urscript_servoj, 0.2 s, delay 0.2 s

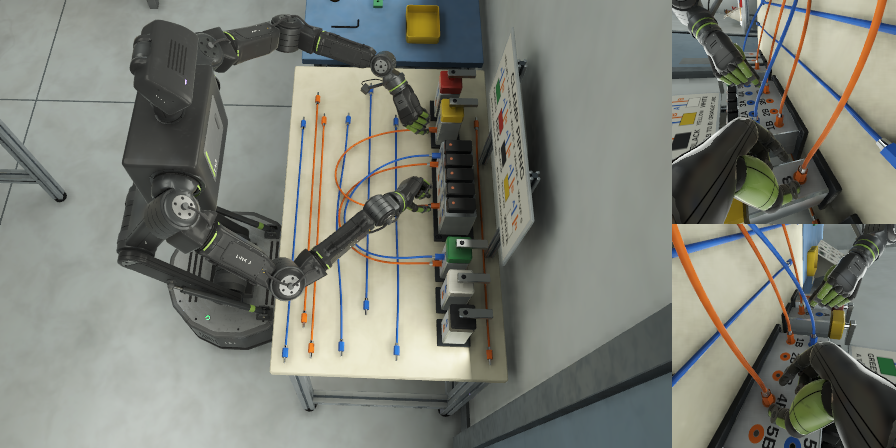R joints 48 16 -52 75 47 -39 -65, 650 -7 76, 76 -2 -66, 3 100 0, 14, tips 15 26 124, 16 67 126, 7 43 69, -10 41 61, -22 40 56. L joints 51 45 -54 71 100 -38 -108, 651 248 77, 74 0 -67, 0 100 0, 15, tips 15 -25 125, 15 -68 125, 6 -43 68, -10 -42 61, -22 -40 55. Torso joints 451. Base. Camera 449 -786 1607, -3 42 -91, 100 4 -1
servoj([0.8372, 0.2807, -0.9027, 1.3084, 0.8219, -0.6845, -1.1383]) # right
rq_move(218) # right
set_thumb([0.015, 0.026, 0.124]) # right
set_index([0.016, 0.067, 0.126]) # right
set_middle([0.007, 0.043, 0.069]) # right
set_ring([-0.010, 0.041, 0.061]) # right
set_little([-0.022, 0.040, 0.056]) # right
servoj([0.8832, 0.7779, -0.9468, 1.2476, 1.7528, -0.6646, -1.8863]) # left
rq_move(214) # left
set_thumb([0.015, -0.025, 0.125]) # left
set_index([0.015, -0.068, 0.125]) # left
set_middle([0.006, -0.043, 0.068]) # left
set_ring([-0.010, -0.042, 0.061]) # left
set_little([-0.022, -0.040, 0.055]) # left
set_torso([0.451])
set_base([0.000, 0.000, 0.0000])

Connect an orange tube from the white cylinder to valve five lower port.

servoj([0.7018, 0.4077, -0.7932, 1.7518, 0.5001, -0.9506, -0.7626]) # right
set_index([0.015, 0.066, 0.126]) # right
set_middle([0.006, 0.044, 0.074]) # right
set_ring([-0.010, 0.041, 0.064]) # right
set_little([-0.022, 0.040, 0.058]) # right
servoj([0.9047, 1.0274, -1.0763, 1.7090, 1.2553, -0.5166, -1.1046]) # left
rq_move(219) # left
set_thumb([0.015, -0.027, 0.124]) # left
set_index([0.015, -0.067, 0.125]) # left
set_middle([0.006, -0.043, 0.071]) # left
set_ring([-0.010, -0.040, 0.065]) # left
set_little([-0.022, -0.039, 0.059]) # left
set_base([0.000, 0.000, -0.0002])
